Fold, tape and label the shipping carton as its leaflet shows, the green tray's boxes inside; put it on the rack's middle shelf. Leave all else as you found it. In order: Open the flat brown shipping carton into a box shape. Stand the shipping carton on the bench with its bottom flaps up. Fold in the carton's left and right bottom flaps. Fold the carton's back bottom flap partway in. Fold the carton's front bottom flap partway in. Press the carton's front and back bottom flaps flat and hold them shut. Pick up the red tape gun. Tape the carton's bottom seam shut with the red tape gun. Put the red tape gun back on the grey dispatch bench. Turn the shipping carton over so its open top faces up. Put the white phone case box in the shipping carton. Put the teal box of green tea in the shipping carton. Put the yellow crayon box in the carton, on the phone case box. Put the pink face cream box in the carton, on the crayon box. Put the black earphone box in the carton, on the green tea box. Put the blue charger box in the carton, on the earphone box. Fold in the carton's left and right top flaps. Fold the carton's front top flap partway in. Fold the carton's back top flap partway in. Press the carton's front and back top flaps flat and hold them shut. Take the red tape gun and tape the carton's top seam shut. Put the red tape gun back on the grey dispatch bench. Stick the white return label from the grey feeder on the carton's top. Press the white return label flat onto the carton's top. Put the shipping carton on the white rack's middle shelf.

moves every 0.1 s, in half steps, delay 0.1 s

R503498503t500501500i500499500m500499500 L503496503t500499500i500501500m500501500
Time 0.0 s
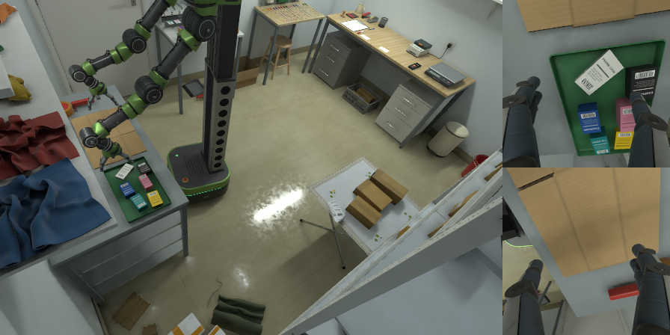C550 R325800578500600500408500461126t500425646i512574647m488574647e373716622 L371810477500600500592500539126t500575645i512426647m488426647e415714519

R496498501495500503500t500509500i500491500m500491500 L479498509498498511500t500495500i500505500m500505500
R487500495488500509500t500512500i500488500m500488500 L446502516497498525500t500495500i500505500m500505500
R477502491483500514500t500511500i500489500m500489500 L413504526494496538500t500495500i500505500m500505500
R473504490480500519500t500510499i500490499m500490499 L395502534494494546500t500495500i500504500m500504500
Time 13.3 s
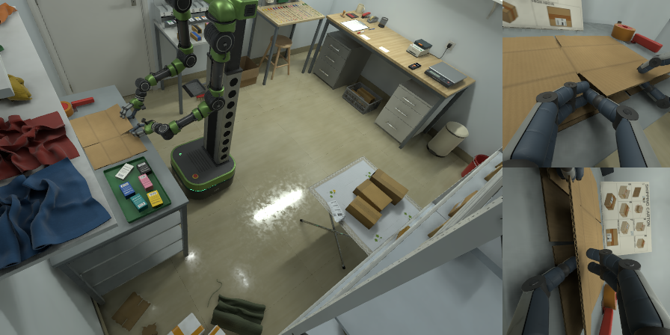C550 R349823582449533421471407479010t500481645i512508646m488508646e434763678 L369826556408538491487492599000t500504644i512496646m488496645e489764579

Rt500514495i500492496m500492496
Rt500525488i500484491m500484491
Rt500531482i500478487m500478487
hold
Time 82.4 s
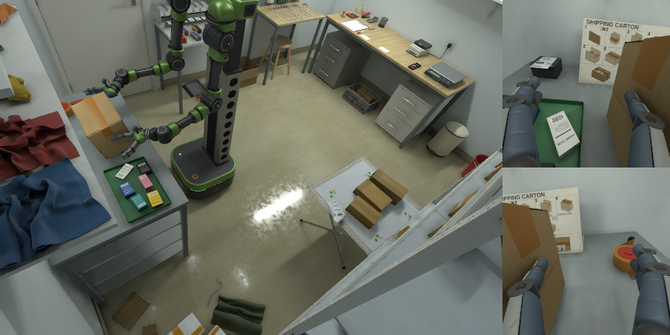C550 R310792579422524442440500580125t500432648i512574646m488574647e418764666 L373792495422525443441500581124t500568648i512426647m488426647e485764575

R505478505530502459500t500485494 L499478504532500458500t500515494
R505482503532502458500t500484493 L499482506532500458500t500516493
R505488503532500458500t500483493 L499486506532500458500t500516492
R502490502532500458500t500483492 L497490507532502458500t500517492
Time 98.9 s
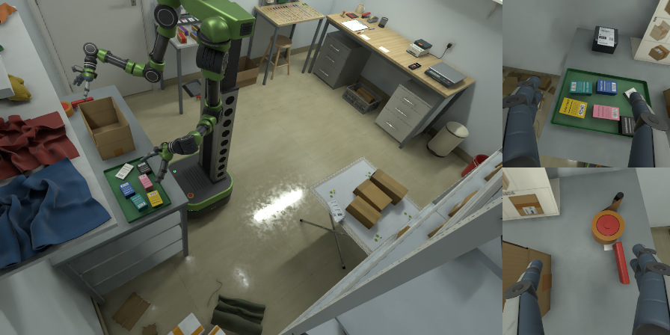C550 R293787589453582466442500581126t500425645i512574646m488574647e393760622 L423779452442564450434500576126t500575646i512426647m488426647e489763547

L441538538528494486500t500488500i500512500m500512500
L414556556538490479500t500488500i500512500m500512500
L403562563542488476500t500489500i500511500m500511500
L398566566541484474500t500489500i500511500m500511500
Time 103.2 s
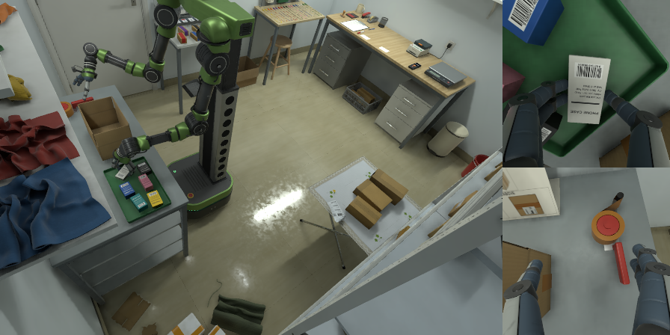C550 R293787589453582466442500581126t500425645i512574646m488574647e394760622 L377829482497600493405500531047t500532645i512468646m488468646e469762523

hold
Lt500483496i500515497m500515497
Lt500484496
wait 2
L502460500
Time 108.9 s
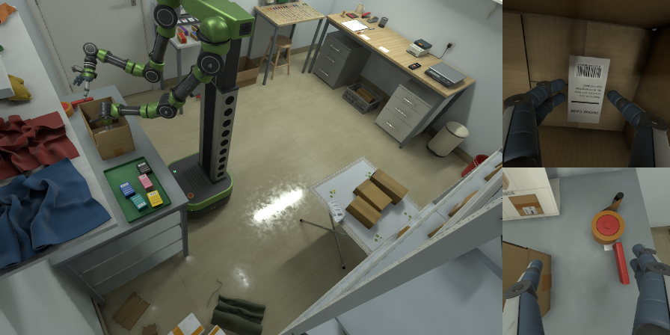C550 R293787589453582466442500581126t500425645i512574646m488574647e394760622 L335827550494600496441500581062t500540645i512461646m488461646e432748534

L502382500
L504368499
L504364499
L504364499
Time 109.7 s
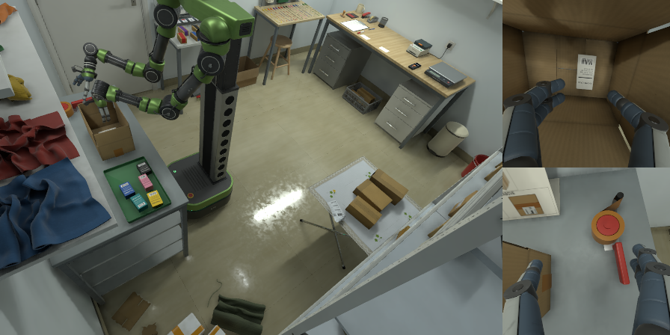C550 R293787589453582466442500581126t500425645i512574646m488574647e394760622 L335792550493600496441499581064t500541645i512460646m488460646e435750534

L524378472499482533500
L545402445499474533500
L563438414499466525500
L574470393500462516500
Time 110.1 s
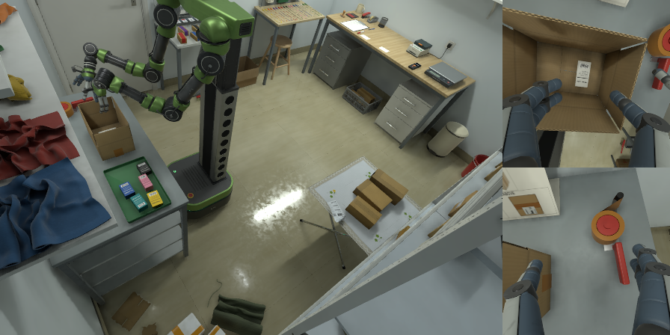C550 R293787589453582466442500581126t500425645i512574646m488574647e394760622 L337772547479598495436490576070t500544645i512457646m488457646e440753534

L578492382500460510500
L581502377499460506500
L581506377501458504500
L583506377500456502500
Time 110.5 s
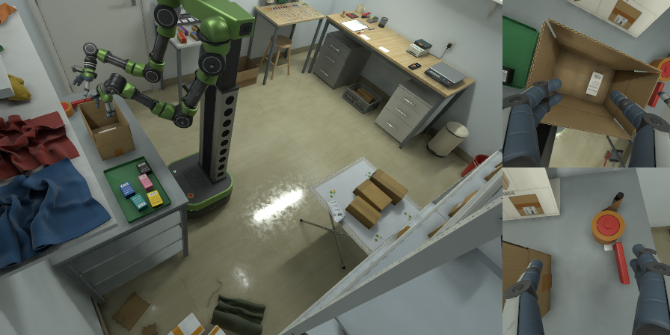C550 R293787589453582466442500581126t500425645i512574646m488574647e394760622 L348769529473596490423484561071t500544645i512456646m488456646e453759530

L584508379500456502500
L583512377502454500500
L581518377502454498500
L579526378503454495500
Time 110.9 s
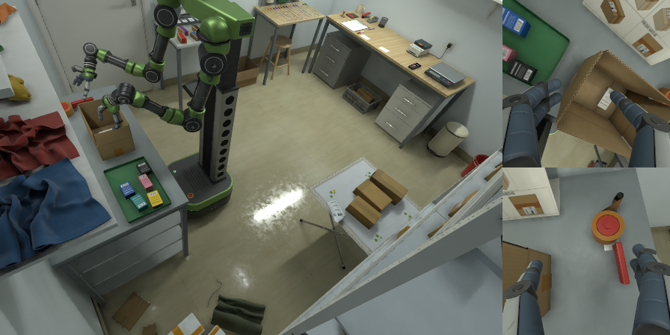C550 R293787589453582466442500581126t500425645i512574646m488574647e394760622 L361770510474596485411483542071t500544645i512456646m488456646e464762528

L576536381504454491500
L574548383506454488500
L573558385507454486500
L572566390507454484500
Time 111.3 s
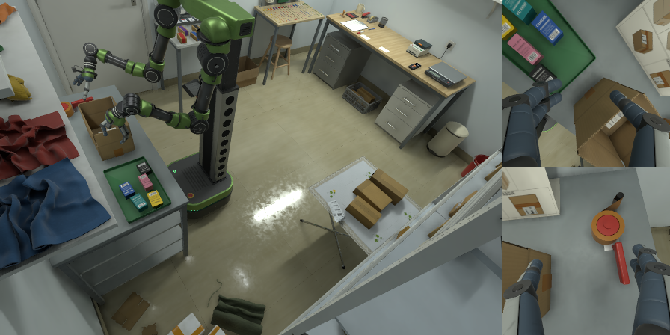C550 R293787589453582466442500581126t500425645i512574646m488574647e394760622 L372775491482597482403485518071t500544645i512456646m488456646e471763526

L570568390508454482500
L568570391510454481500
L568572391510454481500
L568572391510456481500
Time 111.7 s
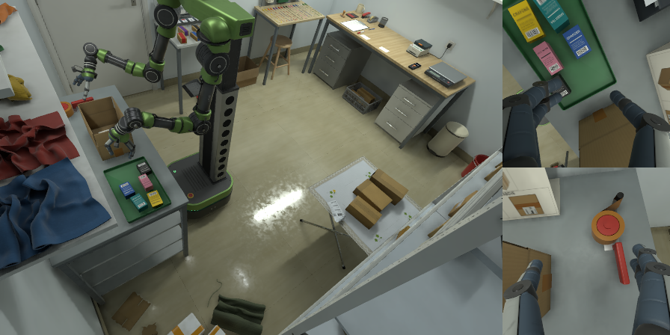C550 R293787589453582466442500581126t500425645i512574646m488574647e394760622 L383786474495599485400494493071t500544645i512456646m488456646e473763525

L568574391510456481500
L568572391512456481500
L567572389514456480500
L568572391514456480500
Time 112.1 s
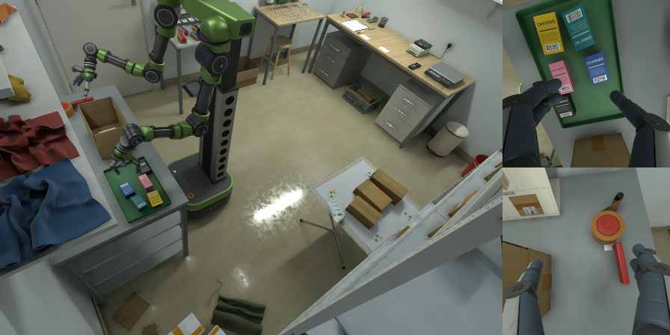C550 R293787589453582466442500581126t500425645i512574646m488574647e394760622 L394797456508599492405505469071t500544645i512456646m488456646e470762520

L568572391516458478500
L563568398516462480500
L548550424513472485500
hold
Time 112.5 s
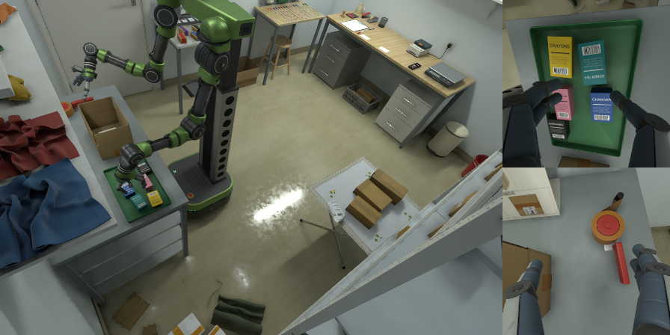C550 R293787589453582466442500581126t500425645i512574646m488574647e394760622 L404809440520598504416519449071t500544645i512456646m488456646e465759510

hold
hold
hold
hold
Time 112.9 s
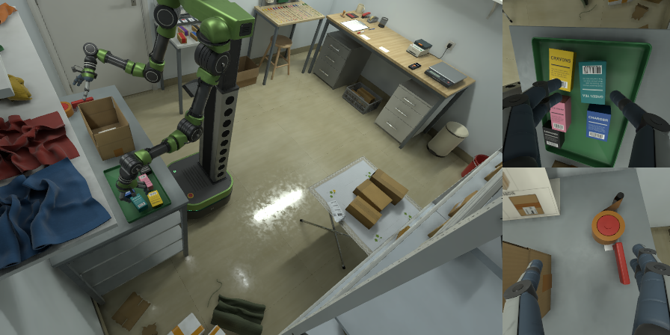C550 R294787588453582467442500581126t500425645i512574646m488574647e394760622 L407812434523597509420524444071t500544645i512456646m488456646e464758506

hold
hold
L500542500
L498580500
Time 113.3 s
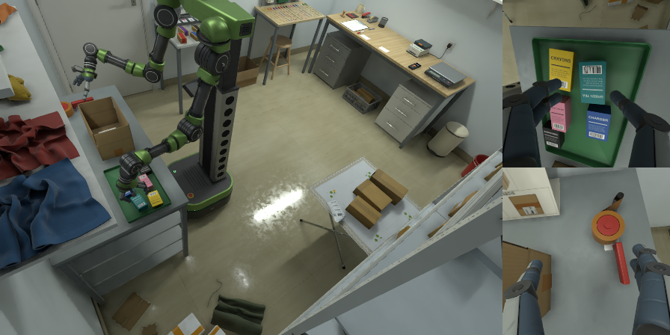C550 R293787589453582467442500581126t500425645i512574646m488574647e394760622 L407813434523597508420524444071t500544645i512456646m488456646e464758506

L498590500
L498570500
L500540502
hold
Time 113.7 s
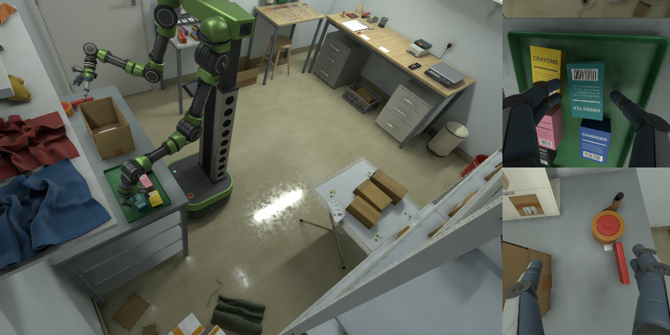C550 R293787589453582467442500581126t500425645i512574646m488574647e394760622 L407825434524597509420524445071t500544645i512456646m488456646e463758505

hold
Lt500495500i500504500m500504500
Lt500487500i500512500m500512500
Li500512500m500512500
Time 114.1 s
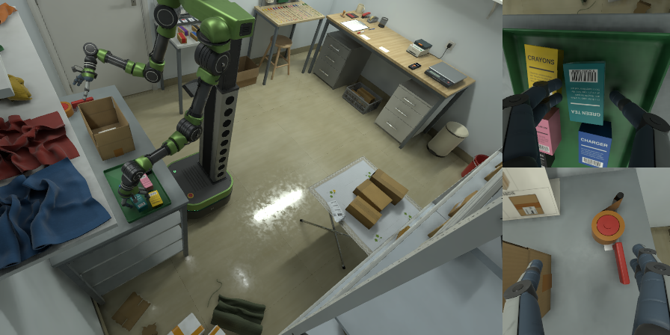C550 R294787589453582467442500581126t500425645i512574646m488574647e394760622 L407826434523597508420524445067t500542645i512458646m488458646e463758505

Lt500493500i500507500m500507500
Lt500496500i500503500m500503500
L502498500t500490498i500508499m500506499
Lt500484496i500513498m500511498
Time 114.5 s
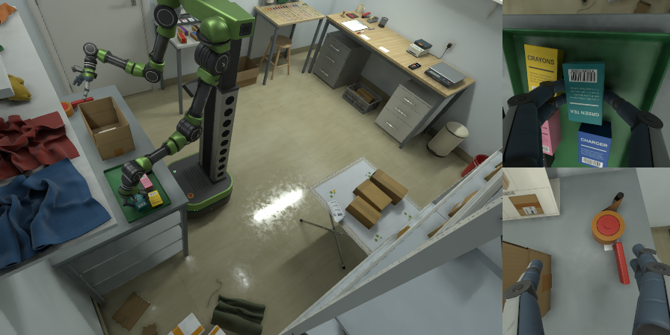C550 R293787589453582467442500581126t500425645i512574646m488574647e394760622 L407827434523597508420524444050t500533645i512465647m488467646e463758505

Lt500484496i500514497
Lt500483496i500517497m500513498
Lm500513497
hold
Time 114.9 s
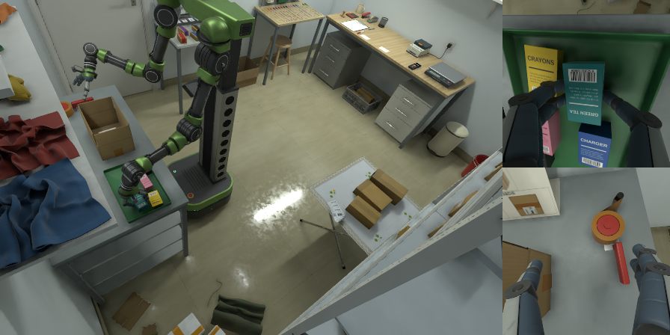C550 R294787589453582467442500581126t500425645i512574646m488574647e394760622 L407827434523597508420524444046t500531645i512467647m488469646e463758505

hold
L500472502
L502444500
L502420500
L499410506498502500500
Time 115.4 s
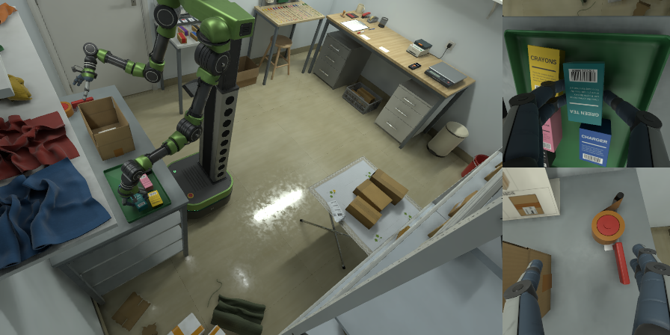C550 R293787589453582467442500581126t500425645i512574646m488574647e394760622 L407824434523597508420524444046t500531645i512467647m488470646e463758506

L483410535495514503500
L463414566490526508500
L449416591486538511500
L443418603485542514500
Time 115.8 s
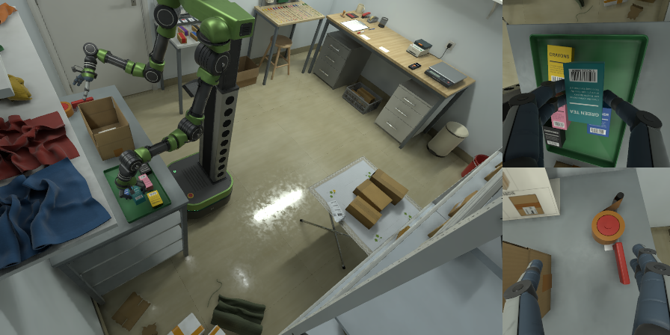C550 R294787588453582467442500581126t500425645i512574646m488574647e394760622 L405810438522597505417521448046t500531645i512467647m488470646e464759509

L440418608485544514500
L441418610487546513500
L440418608489546513500
L440418608488548511500
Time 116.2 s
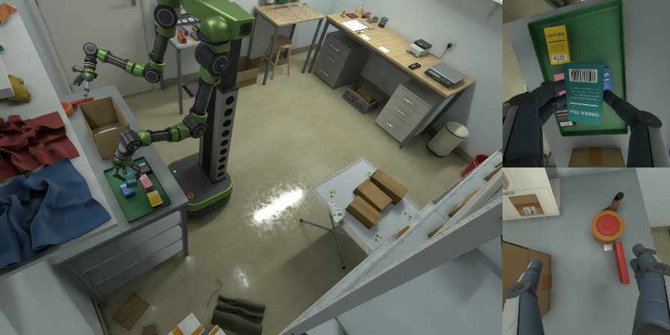C550 R294787589453582467442500581126t500425645i512574646m488574647e394760622 L395797454514599492406511468046t500531645i512467647m488470646e468762518

L440418606488548511500
L440418608489548513500
L442418605489548513500
L442420607490548512500
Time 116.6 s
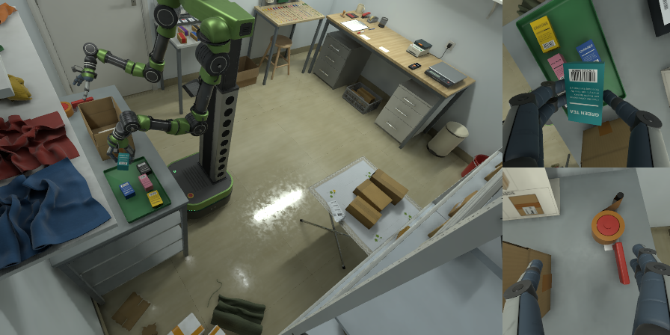C550 R293787589453582467442500581126t500425645i512574646m488574647e394760622 L385785470505598482400503492046t500531645i512467647m488470646e469762522

L440424608490548510500
L439428610492548508500
L437438611491548506500
L436446615493550504500
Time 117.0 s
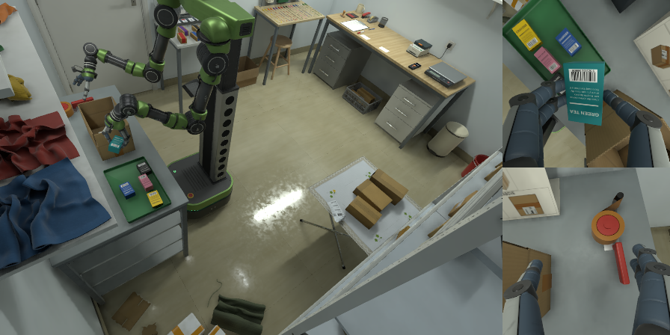C550 R293787589453582467442500581126t500425645i512574646m488574647e394760622 L375773487494597476402498518046t500531645i512467647m488470646e466762524

L434460617494550501500
L433468620496550499500
L431478622497550495500
L431486622496550491500
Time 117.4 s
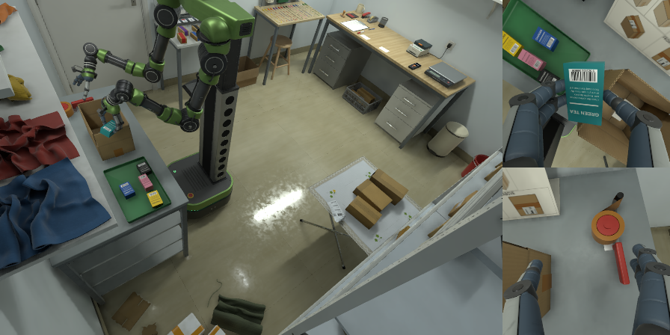C550 R293787589453582467442500581126t500425645i512574646m488574647e394760622 L364766505486596475410499544046t500531645i512467647m488470646e458760526

L433496622497548486500
L436508615496546482500
L449532591499540476500
L463558564499534467500
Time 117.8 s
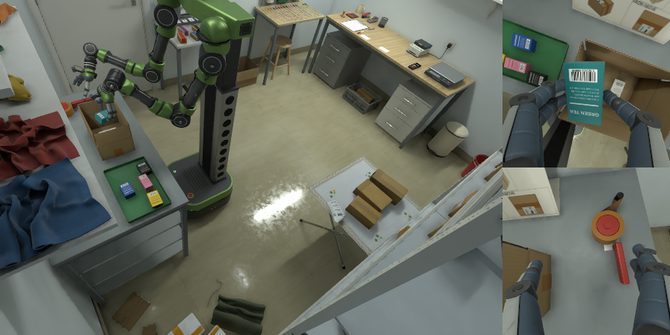C550 R293787589453582467442500581126t500425645i512574646m488574647e394760622 L353765524486596476425506566046t500531645i512467647m488470646e447756530

L479582535501526461500
L489598517501520459500
L497610505501512469500
L500618502
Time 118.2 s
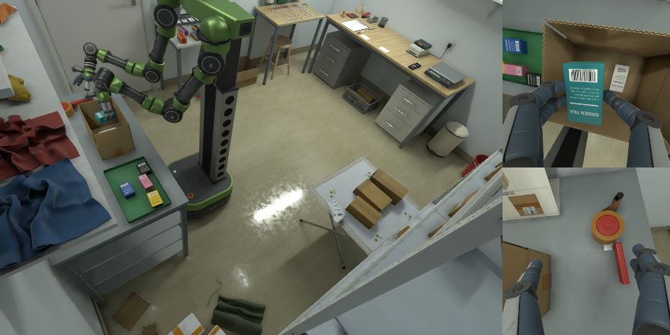C550 R293787589453582467442500581126t500425645i512574646m488574647e394760622 L348776532501597477439519577046t500531645i512467647m488470646e438752532

L504624499
L506628501500502498500
L504628499
L504628499
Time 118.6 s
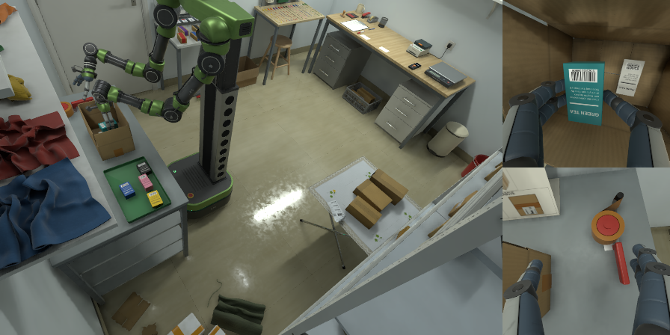C550 R293787589453582466442500581126t500425645i512574646m488574647e394760622 L348795532509597477443524578046t500531645i512467647m488470646e439752532

L502628500500500502500
L504624499
L504602499
L504574499
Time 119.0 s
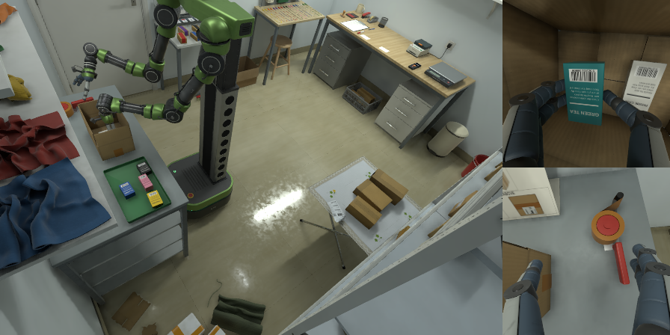C550 R293787589453582466442500581126t500425645i512574646m488574647e394760622 L348815532509597476443525578046t500531645i512467647m488470646e440753532

L502542502
hold
hold
hold
